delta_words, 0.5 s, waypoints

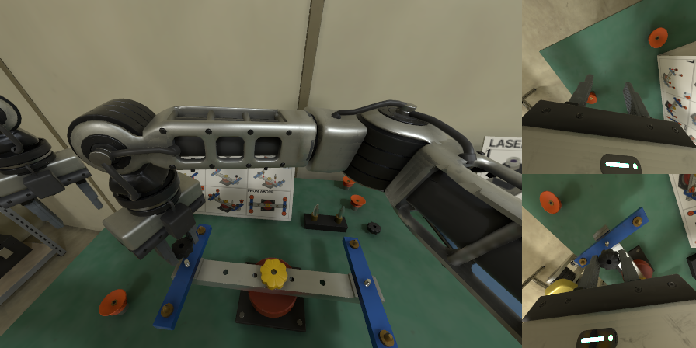R -138 286 163, 0 100 0, 50 0 86, 35. L -382 283 239, 0 100 0, 65 0 76, 54. Base. Head 5 38. Camera 455, 0 61 79, 100 0 0

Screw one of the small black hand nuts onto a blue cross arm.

R left 8 down 7 away 3 ccw 2 close 15 L right 0 B500500500
